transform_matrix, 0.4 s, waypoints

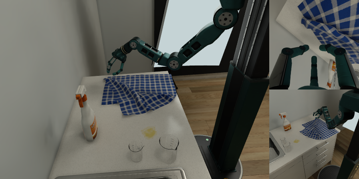R 679 -173 99, 58 33 -75, -52 86 -2, 36, tips 0 -26 153, 23 13 152, -23 13 153. Camera 548 928 688, -1 -83 -56, -100 5 -5
matrix: -0.633 -0.515 0.578 0.679 -0.397 0.857 0.330 -0.173 -0.665 -0.021 -0.747 0.099; gripper: 0.036; thumb: 0.000 -0.026 0.153; index: 0.023 0.013 0.152; middle: -0.023 0.013 0.153

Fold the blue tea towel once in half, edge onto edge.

matrix: -0.829 -0.283 0.482 0.647 -0.203 0.956 0.213 -0.026 -0.521 0.079 -0.850 0.092; index: 0.022 0.014 0.152; middle: -0.023 0.013 0.152
